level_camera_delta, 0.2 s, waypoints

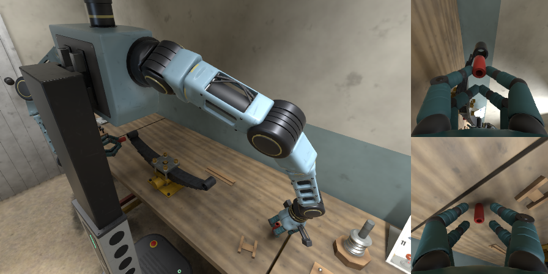R 290 675 474, -7 96 29, -97 0 -23, 35, tips 19 -26 131, 19 26 131, -19 26 131, -19 -26 131. L -417 571 854, 79 2 61, 1 -100 2, 17, tips 19 16 130, 19 -17 131, -19 -6 127, -19 5 127. Base. Camera 740, 1 52 85, 100 -2 0

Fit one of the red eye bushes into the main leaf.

R500500500500500500499i500500500m500500500r500500500 L501501503503495498485t500485494i500526488m500513494r500487493 B501500500
